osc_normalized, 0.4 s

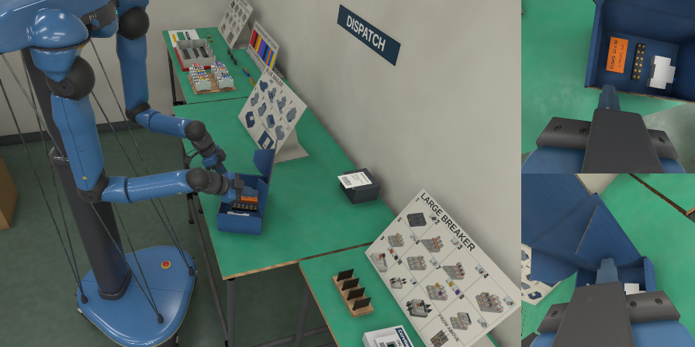R 537 -71 153, 74 41 -53, 16 -87 -46, 0. L 412 77 92, 47 -1 -88, -2 -100 0, 0. Base. Camera 639 -1104 1076, -6 78 -63, 99 11 4

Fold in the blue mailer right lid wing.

[-0.185, -0.256, -0.002, 0.195, 0.106, 0.155, 0.99, 0.000, 0.000, 0.000, 0.000, 0.000, 0.000, 0.97, 0.000, 0.000, 0.000]
